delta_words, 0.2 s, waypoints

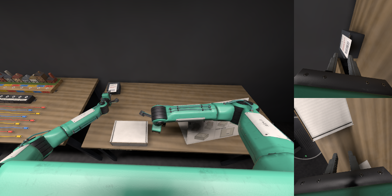R 63 620 288, 4 98 18, 20 -18 96, 30. L -329 666 620, -8 29 95, 2 96 -29, 28. Base. Camera 782, 0 76 65, 100 0 0

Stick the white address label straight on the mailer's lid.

R right 0 L left 3 down 22 away 7 tipaway 10 tipleft 1 B500500500
